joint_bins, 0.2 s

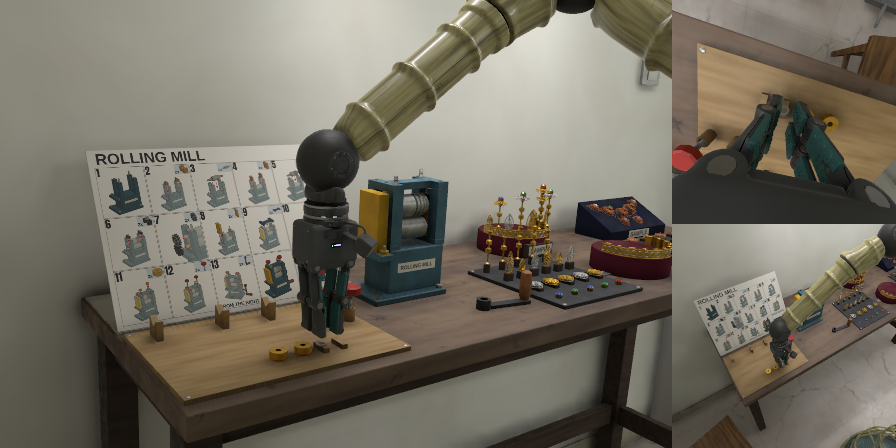R joints 128 23 35 103 124 52 83, 746 -130 48, 0 -1 -100, 55 83 0, 17. Torso joints 541. Base. Camera 369 740 400, 37 -90 -22, -92 -39 4

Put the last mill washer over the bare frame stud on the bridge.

125 127 127 128 126 124 130 39 128 128 128 128
